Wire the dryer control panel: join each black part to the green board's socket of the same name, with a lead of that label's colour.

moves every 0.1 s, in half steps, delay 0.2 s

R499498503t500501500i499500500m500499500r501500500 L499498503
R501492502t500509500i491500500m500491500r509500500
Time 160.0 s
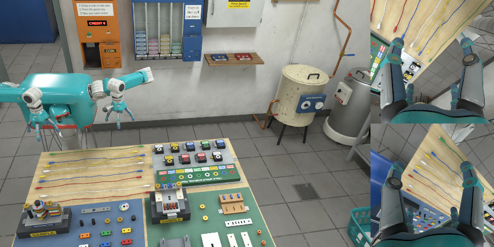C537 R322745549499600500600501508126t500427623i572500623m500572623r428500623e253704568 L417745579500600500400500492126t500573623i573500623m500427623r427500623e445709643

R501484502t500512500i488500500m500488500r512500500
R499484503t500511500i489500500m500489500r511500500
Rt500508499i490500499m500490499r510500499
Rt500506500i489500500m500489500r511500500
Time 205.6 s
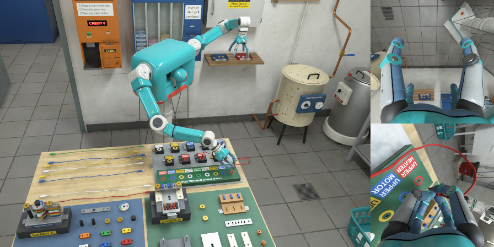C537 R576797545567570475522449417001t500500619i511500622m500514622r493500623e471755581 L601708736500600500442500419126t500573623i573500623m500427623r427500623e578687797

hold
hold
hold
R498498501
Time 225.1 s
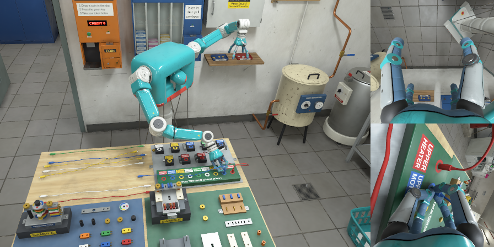C537 R564805545546568443476448418002t500497620i513500621m500513621r495500623e469753577 L600710736500600500442500419126t500573623i573500623m500427623r427500623e579689796

hold
R499522503
R499524503
R499526503
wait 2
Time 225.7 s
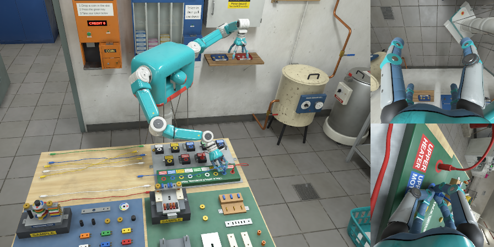C537 R564805545546568443476448418002t500497620i513500621m500513621r495500623e469753577 L600709736500600500442500419126t500573623i573500623m500427623r427500623e579689796

R499516503
R499506503
R499500503
R499494503
hold
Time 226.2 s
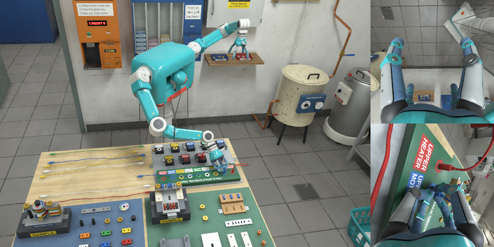C537 R564805545546569444477449417001t500497620i513500621m500513621r495500623e469753577 L601710736500600500442500419126t500573623i573500623m500427623r427500623e579689796

R499494503
Rt500525477i464500465m500464465r538500456
Rt500525476i463500464m500463464r539500455
Rt500521482i468500474m500468474r534500467
R499496503t500508495i487500493m500487493r514500491
Rt500499500i501500500m500501500r499500500
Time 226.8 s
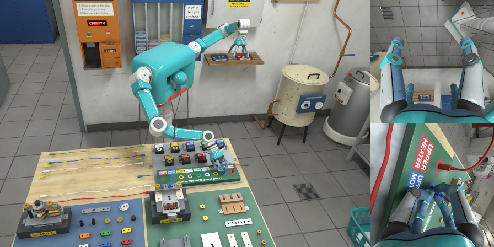C537 R564805545545570444477449417002t500497620i513500621m500513621r495500623e469753577 L601710736500600500442500419126t500573623i573500623m500427623r427500623e579689796

Rt500498500i502500500m500502500r498500500
Rt500496500i503500500m500503500r498500499
R500494500t500496500i503500500m500503500r497500499
R497488502t500487501i511500500m500511500r487500499
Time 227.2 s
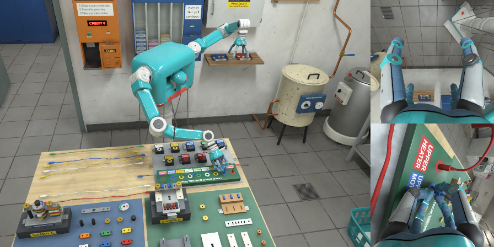C537 R564805546546570445477449417008t500494621i516500622m500516622r492500623e469753577 L601710736500600500442500419126t500573623i573500623m500427623r427500623e579689796

R490470510t500487502i512500501m500513501r488500500
R478452519t500489502i508500501
R465426519i501500501m500502501e464474468
R450408512500498504500t500497501i496500501m500496501e453460457
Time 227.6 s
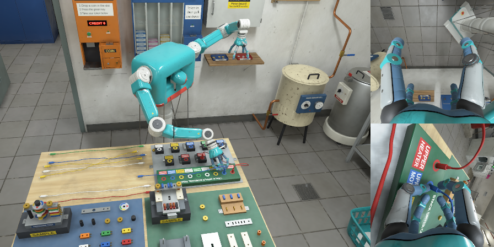C537 R562799548546570445477449417032t500481622i526500622m500527622r481500623e466752575 L601710736500600500442500419126t500573623i573500623m500427623r427500623e579689796

R425412494506488519500m500494500e440446451
R402430477512480534500e431432449
R391450469515474544500
R389468470517472548500m500499500
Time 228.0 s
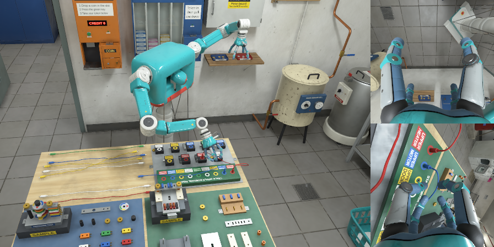C537 R547782547540578451490451414031t500479623i523500623m500523623r479500623e454740564 L601710736500600500442500419126t500573623i573500623m500427623r427500623e579689796

R396480473517472548500
R400484473517472548500
R405488473517474548500
R407492474517474548500
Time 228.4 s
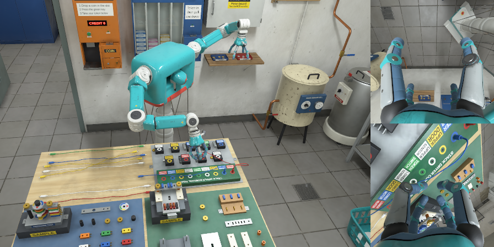C537 R523777541517593469525465410030t500478623i522500623m500522623r479500623e441728559 L601710736500600500442500419126t500573623i573500623m500427623r427500623e579689796

R408494476517474550500
R408494478516472549500
R408496478517472548500
R408498478517474548500
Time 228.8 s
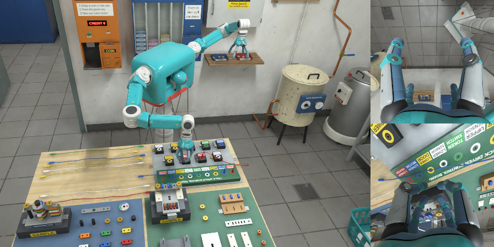C537 R502776536487597481551491415030t500478623i522500623m500522623r479500623e437721557 L601710736500600500442500419126t500573623i573500623m500427623r427500623e579689796

R405500477517474548500e492480498
R401504479516472549500e487472498
R394508479515472547500e483468498
R390512479515474544500e475476500
